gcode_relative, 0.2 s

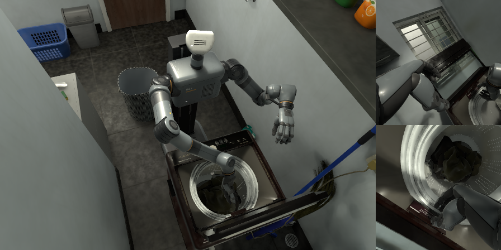R 702 -35 958, 98 -1 -20, -20 2 -98, 23, tips 17 27 124, 25 67 124, 6 67 125, -14 67 121. L 537 217 1220, 50 -36 -79, -72 34 -61, 63, tips 17 -7 124, 27 -86 124, 6 -86 125, -16 -87 121. Base. Camera 816 -385 2153, -44 21 -87, 36 93 5

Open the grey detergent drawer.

T1 G91 G1 X2.3 Y-0.3 Z0.0 A-0.4 B0.1 C0.2 S23.3
T2 G91 G1 X0.0 Y0.0 Z0.0 A0.0 B0.0 C0.0 S62.7
